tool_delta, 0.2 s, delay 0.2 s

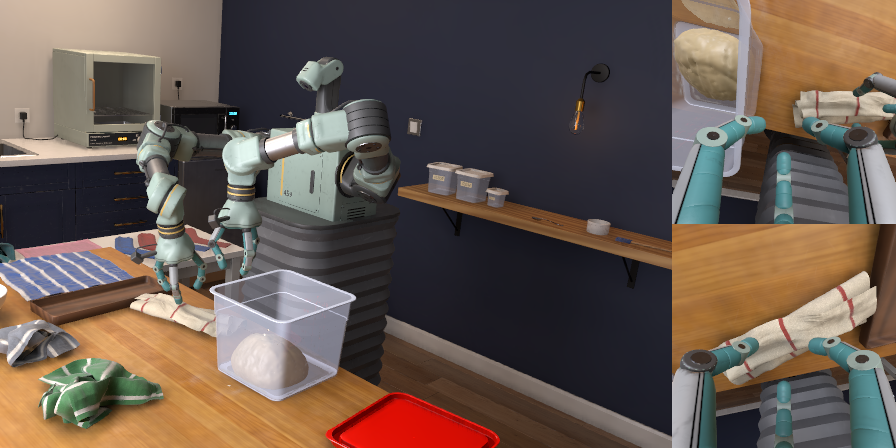R -320 592 1530, 11 97 21, -8 -20 98, 64, tips 0 -41 147, 35 20 147, -35 20 147. L -176 488 1441, 1 100 0, -100 1 -1, 49, tips 0 32 147, 28 -16 147, -28 -16 147. Base. Camera 1579, 2 25 97, 100 -9 0

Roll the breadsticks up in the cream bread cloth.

R496497507489496536508t500497500i504502500m497501500 L500500500500500500499t500500500i500500500m500500500 B500500500
